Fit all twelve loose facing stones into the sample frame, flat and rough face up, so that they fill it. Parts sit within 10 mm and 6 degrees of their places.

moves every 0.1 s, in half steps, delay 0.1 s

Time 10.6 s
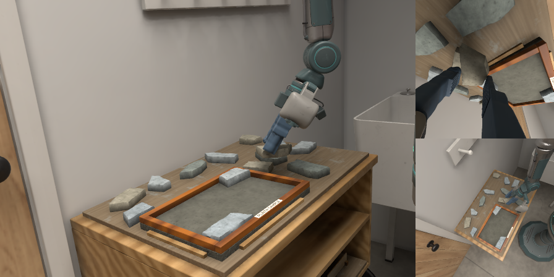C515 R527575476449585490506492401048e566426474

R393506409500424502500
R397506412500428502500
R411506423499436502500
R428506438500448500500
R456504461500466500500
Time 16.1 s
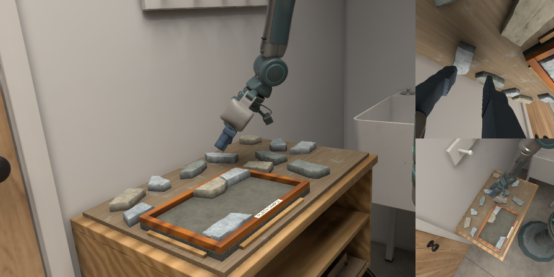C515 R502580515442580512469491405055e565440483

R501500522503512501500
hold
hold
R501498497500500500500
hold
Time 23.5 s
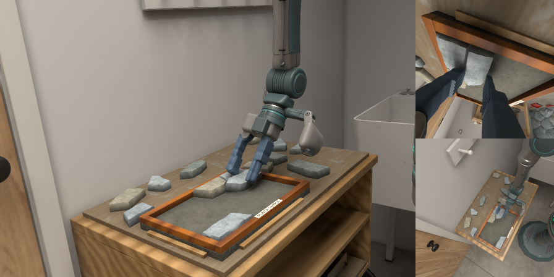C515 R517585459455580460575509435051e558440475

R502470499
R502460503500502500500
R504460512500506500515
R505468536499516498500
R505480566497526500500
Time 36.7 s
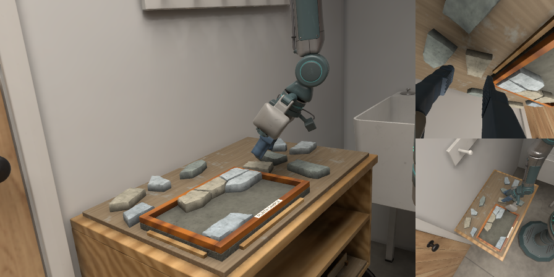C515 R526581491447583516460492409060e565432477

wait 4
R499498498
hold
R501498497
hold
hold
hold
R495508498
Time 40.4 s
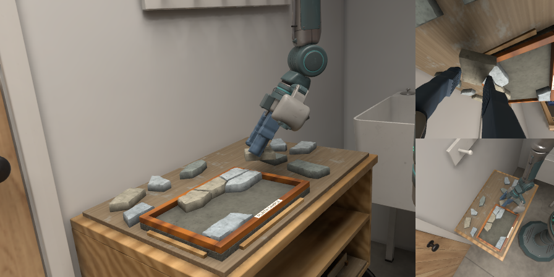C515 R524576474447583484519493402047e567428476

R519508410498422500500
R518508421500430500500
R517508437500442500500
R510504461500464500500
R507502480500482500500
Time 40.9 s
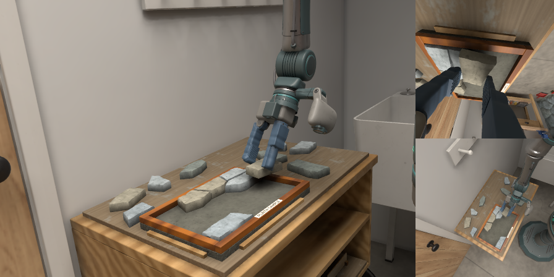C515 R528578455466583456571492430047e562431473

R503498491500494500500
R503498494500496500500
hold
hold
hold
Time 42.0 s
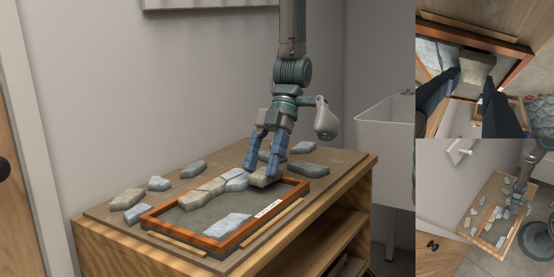C515 R528582453466583457575496434047e560435474

R504514502515500516500
R504508505510500512500
R504504505507500505500
R502500503504500502500
hold
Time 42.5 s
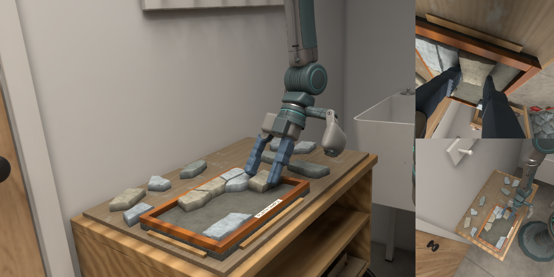C515 R529586454458583464574509434047e559437475

R503498500501500502500
hold
hold
R503498500500500500510
R500496500500500500507
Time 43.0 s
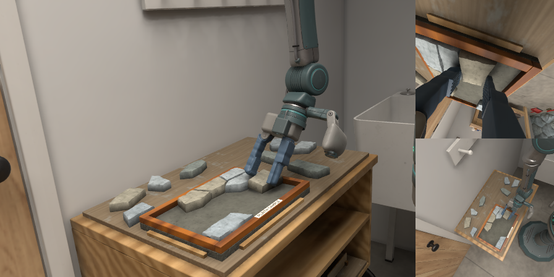C515 R528586454457583465574510434047e559437475

R500484500
R500470500
R501460502
R494458509500500500507
R477468530497502500500
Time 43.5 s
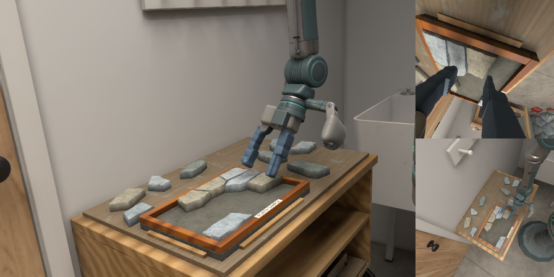C515 R528579455457583465574510434054e562431473

R457480553495502496500
R437492579492502496500
R422498598492502496500
R417504607491504495500
R417506609491504495500
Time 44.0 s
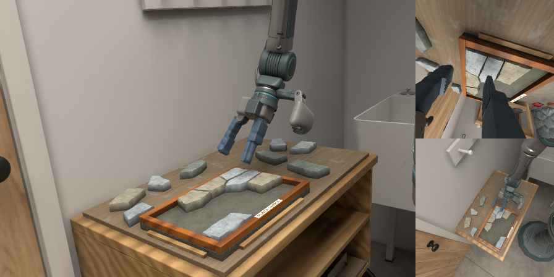C515 R511577475459582460573503432061e563435478

R416508608489506494500
R418508605489506494500
R428508592490506496500
R442506574493504499500
R462504544496504499500
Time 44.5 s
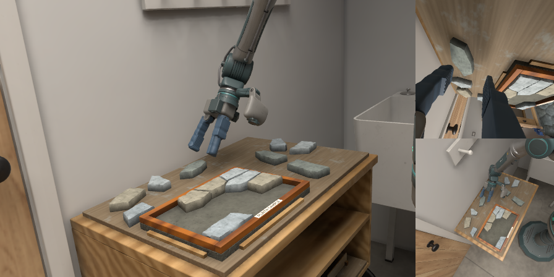C515 R492580500463580454571493430061e560455486

R481502521
R493500505
hold
hold
R501498498
hold
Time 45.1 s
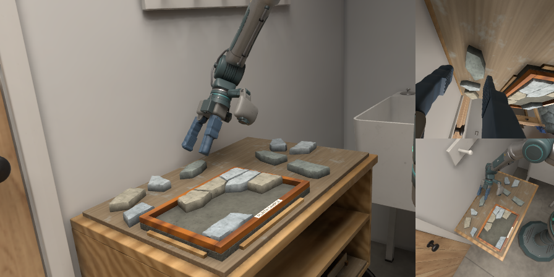C515 R489581504462580454570492429061e560459487

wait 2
R497506492
R491516486499500502500
R486528480
R484532478
R484528481
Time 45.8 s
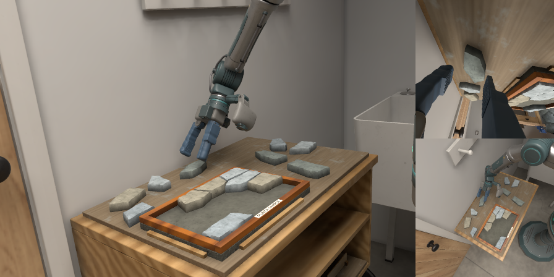C515 R486586500462580453570492429061e558464486

R489520485
R492510493
R496504499500500500460
R498500499500500500460
R501500498500500500460
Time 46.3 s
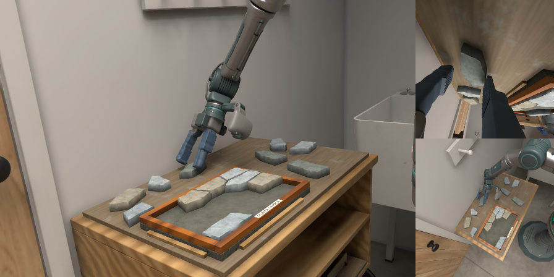C515 R484589499462580453570492429050e556467485

R501498498500500500460
R503500497500500500490
R503486497500500500490
R504470495500500500490
R501452496
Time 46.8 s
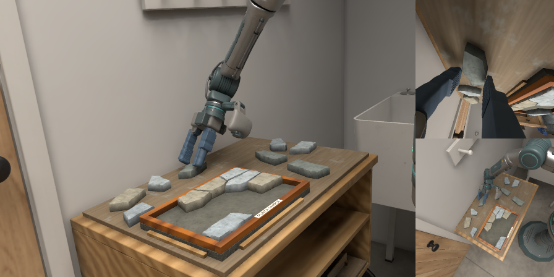C515 R484586499462580454570492429038e557464485

R501444496498504499462
R501458496
R503480497500504500500
hold
hold
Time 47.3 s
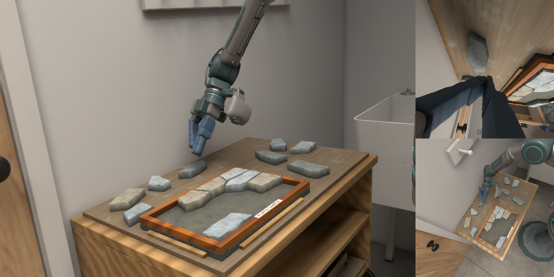C515 R484579499461580455568492427000e558457484

R501498498500500500540
R503496497500500500540
R503496497500500500540
R501496498500500500540
R501498498500500500521
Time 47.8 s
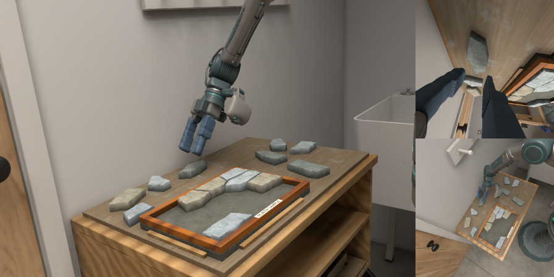C515 R484579499461580455568492427045e558457484

hold
hold
hold
R506506502500502500500
R511514506500506500500
R514522509500508500500
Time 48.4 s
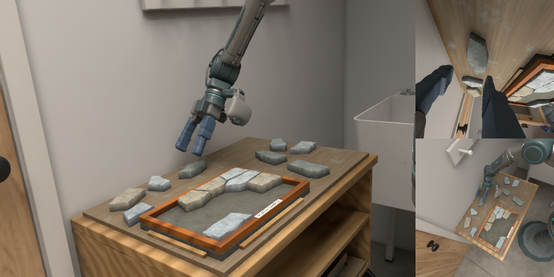C515 R485581499460580455567492426061e558458484

R512524507500508500500
R506528499
R498528493
R492526487
R491520489502502501500
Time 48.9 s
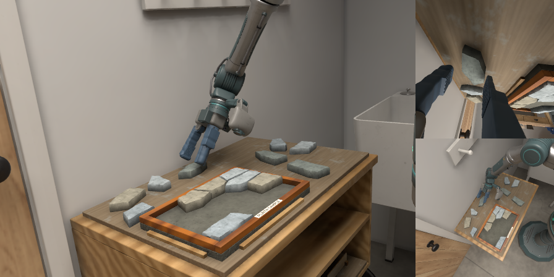C515 R485588499459580456564491424061e557463485

R490512493
R494506495500500500460
R497500498500500500460
R500498497500500500460
R501498498500500500490
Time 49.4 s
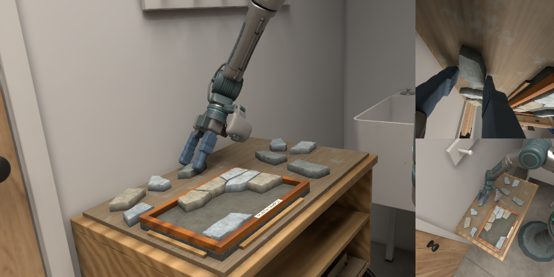C515 R484590499458580457563492423051e556465485

R501496498500500500490
R500484497500500500490
R501468496
R501452496
R502444497502502501500
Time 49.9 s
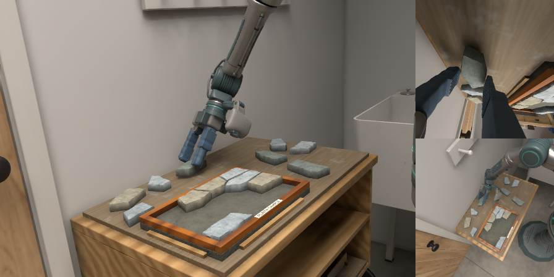C515 R484585498458580457564491423049e557461484

R501444496500512500500
R501452491500526500500
R501468481499542502500
R503480476499556502500
R505492471500562500500
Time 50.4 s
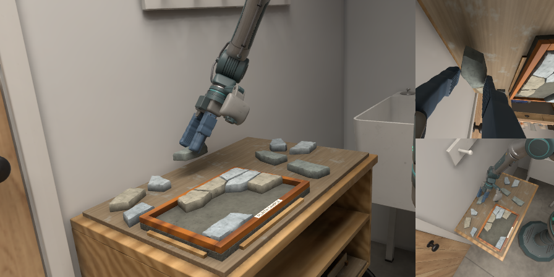C515 R484576495447579470540492409049e559445479

R506494470500560500500
R508498467500556500500
R508498469500552500500
R509498468500550500500
R508496470498550500500
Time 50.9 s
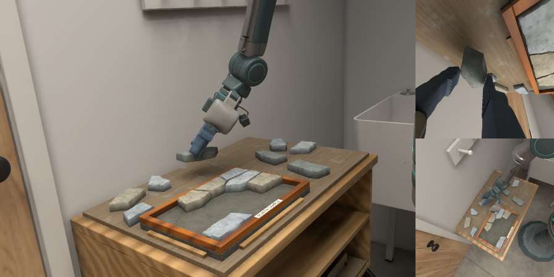C515 R485576488440580498492492401049e555436468

R510496470498552500500
R510496471500552500500
R511496469501554502500
R510496469501556502500
R511496471500558500500
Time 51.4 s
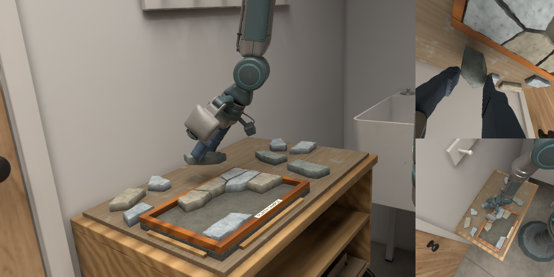C515 R488576480445580525449491415049e548433453

R514496471500558500500
R515496471500558500500
R515496470500558500500
R513496470500558500500
R515496469502560501500
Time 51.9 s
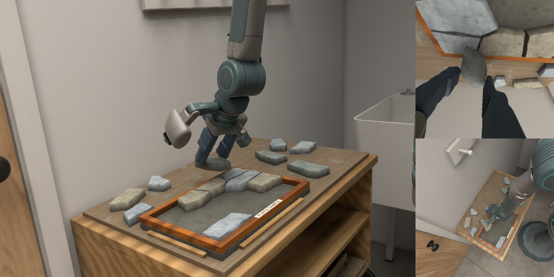C515 R491576472465580548414492450049e542433435

R515496470502560501500
R518498468500562500500
R519500468500566500500
R519500464500572500500
R521502464500578500500
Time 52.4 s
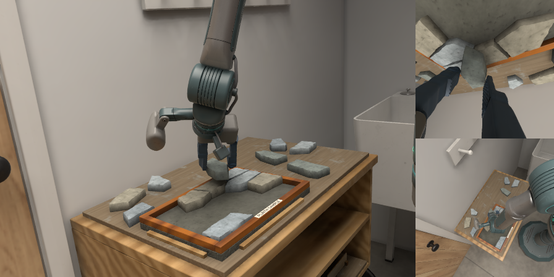C515 R494576464496580560400492504049e538438422

R522504463498582502500
R523508461498586500500
R521508461500586500500
R518508464500578500500
R515506472500564500500
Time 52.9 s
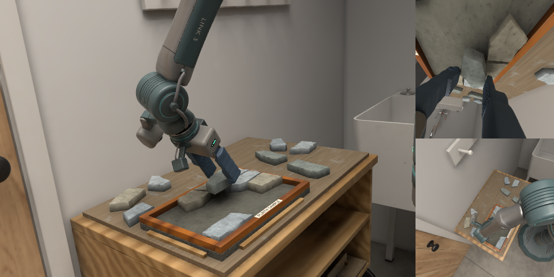C515 R498578454536580548428492569049e533450421

R512502484500540500500
R509500492500520500500
R505498496500508500500
hold
hold
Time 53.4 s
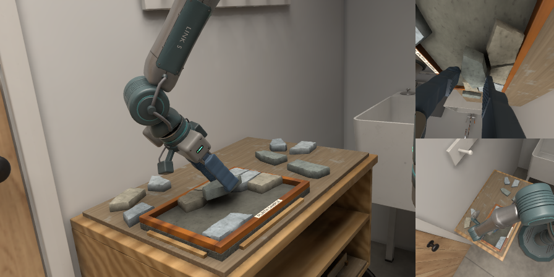C515 R500579452546580539443492582049e532454422

hold
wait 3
R503496502
hold
hold
R504496500500502500500
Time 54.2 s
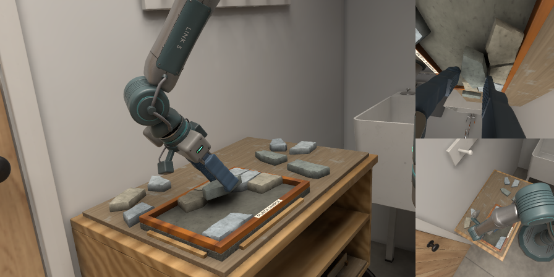C515 R500579452545580539443492582049e532454422

hold
hold
R503500499500494500500
R502504497500490500500
R503504495500490500500
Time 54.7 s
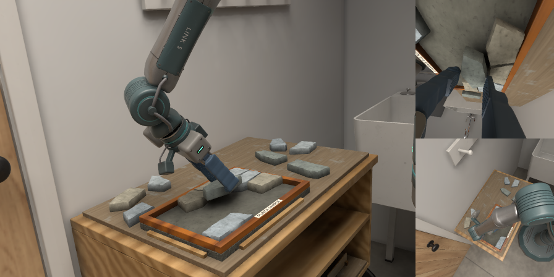C515 R500580452544580541441492580049e532454422

R502504497500494500500
R503508499501496503500
R503512499504500505500
R504510498510500510500
R503506499517500514500
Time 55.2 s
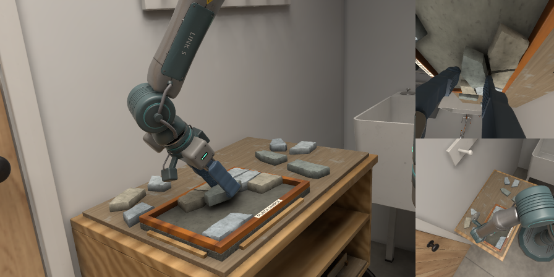C515 R500583451541580545439488578049e531455420

R502502501516500512500
R501500503511500509500
R500498504506500506500
hold
R504496502502500501500
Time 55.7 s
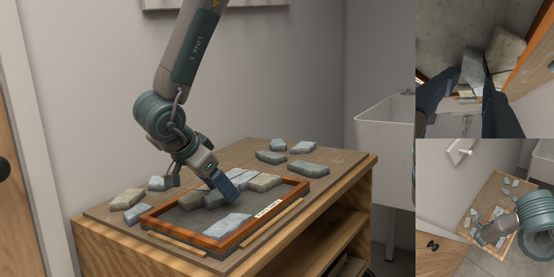C515 R500584452535578552440476576049e531455417

hold
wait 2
R503498499500500500510
R503496499500500500507
R504486500
R504474502
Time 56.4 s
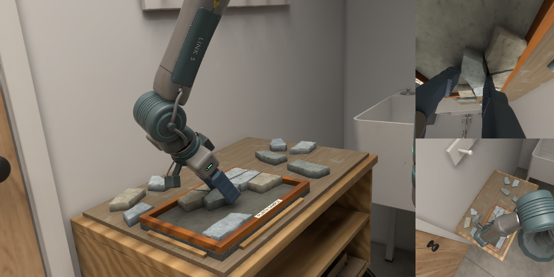C515 R500584452535578553440475576055e532454417

R506466505
R510466512
R527474531498498499500
R542482555498494499510
R562490581496492498505
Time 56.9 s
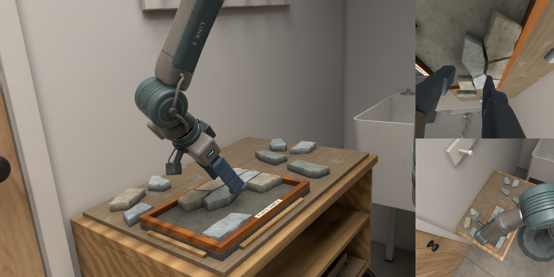C515 R503577456535578552439476576056e534446421

R574494599494490499500
R583498609492488498500
R583498611495488497500
R583498611495488497500
R582498610495488497500
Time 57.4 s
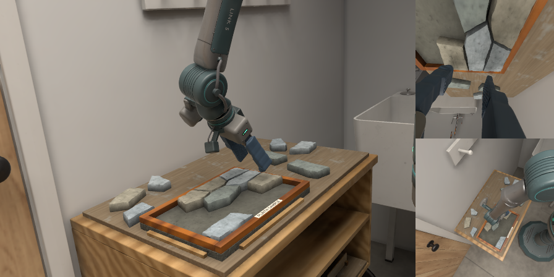C515 R521577482531580551432481571061e541438441

R582498611495488496500
R584500610495488496500
R585504611495488496500
R583506612496488496500
R583508610496488496500
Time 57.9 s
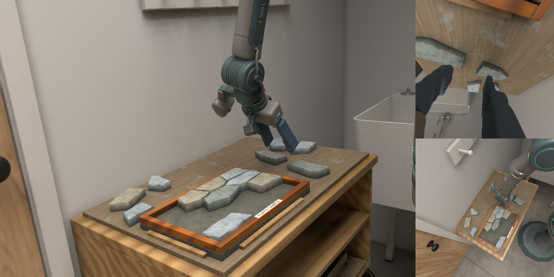C515 R542578510528582550424487564061e553435464

R580508607497490497500
R570508593497490497500
R556508576497492497500
R536504548499494498500
R518502522
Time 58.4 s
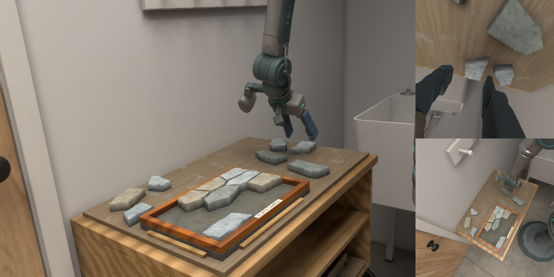C515 R559580534526583549418492557061e565437481

R507500505
R503498500
hold
hold
hold
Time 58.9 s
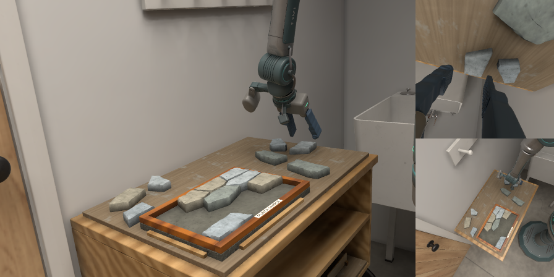C515 R560581536526583549418492557061e565437481

hold
hold
R502498496
R501498494
hold
R500498497
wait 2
R502508503500502500500
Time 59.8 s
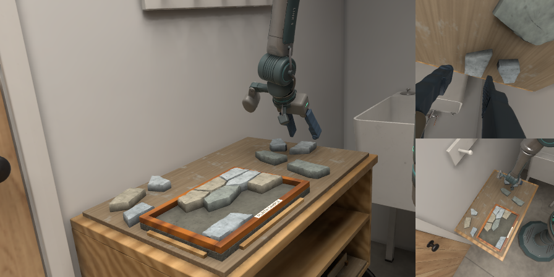C515 R560581535526583549418492557061e565437481

R506518508500504500500
R511530514500506500500
R512532518
R513528515500502500500
R509520511
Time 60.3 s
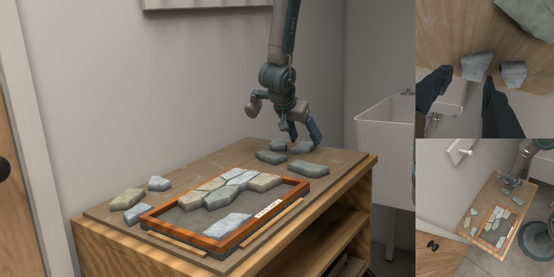C515 R562588539528583548420492560061e565444485

R508510504
R507504499500500500460
R503500497500500500460
R503498497500500500460
R502498499500500500460
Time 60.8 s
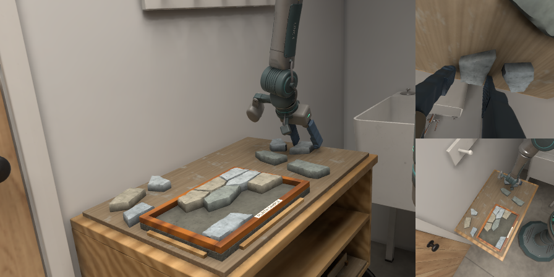C515 R563590540528583548420492560050e566446486

R502498499500500500490
R500496497500500500490
R500494497500500500490
R500482497
R500466497
R500450497
